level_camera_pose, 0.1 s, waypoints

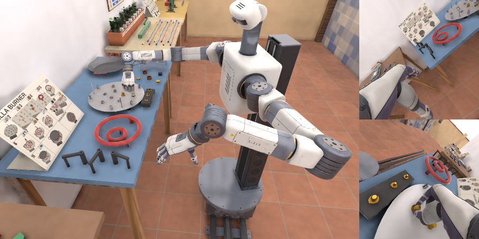R -299 774 1228, 0 100 1, 12 1 -99, 2, tips 16 35 124, 16 60 125, 7 44 64, -10 41 57, -22 41 52. L -7 597 525, 0 100 0, 98 0 -20, 96, tips 15 12 123, 21 -106 124, 4 -106 125, -13 -107 122, -28 -104 102. Base. Camera 819, 0 63 78, 100 1 0
R425694557500600501512501401002t500500500i500500500m500500500r500500500l500500500 L498649381500600500598500480096t500500500i500500500m500500500r500500500l500500500 B500500500

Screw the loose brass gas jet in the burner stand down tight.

R425693557500600500435500424000t501518493i503483493m500501498r500501499 L498649382500600500598500480096
